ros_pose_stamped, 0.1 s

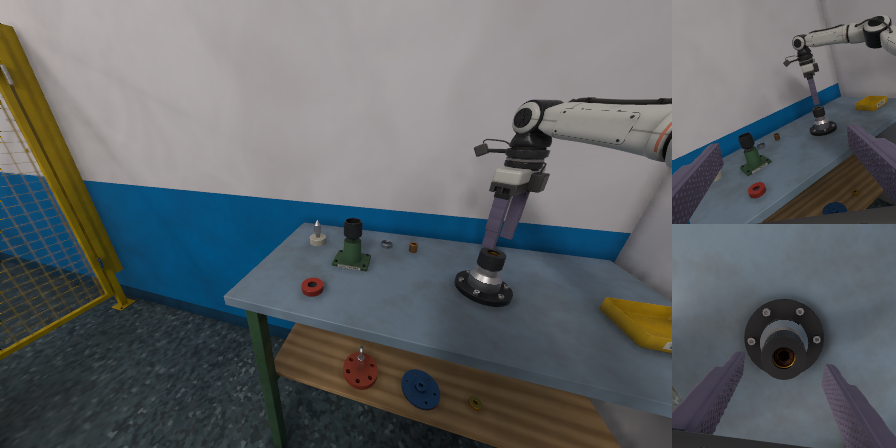R 482 -552 154, 0 0 -100, 25 -97 0, 80. L 325 167 309, 37 -93 -7, -92 -36 -14, 128. Camera 158 -30 398, 87 -30 -40, -33 -95 0
right_pose: {position: {x: 0.4819, y: -0.5520, z: 0.1542}, orientation: {x: -0.992, y: -0.124, z: 0.000, w: 0.001}}
right_gripper: {position: 0.0800}
left_pose: {position: {x: 0.3248, y: 0.1672, z: 0.3092}, orientation: {x: 0.575, y: -0.452, z: 0.590, w: 0.341}}
left_gripper: {position: 0.1280}

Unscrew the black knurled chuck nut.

right_pose: {position: {x: 0.4819, y: -0.5520, z: 0.1542}, orientation: {x: -0.992, y: -0.128, z: 0.000, w: 0.001}}
right_gripper: {position: 0.0757}
left_pose: {position: {x: 0.3246, y: 0.1671, z: 0.3093}, orientation: {x: 0.575, y: -0.452, z: 0.591, w: 0.341}}
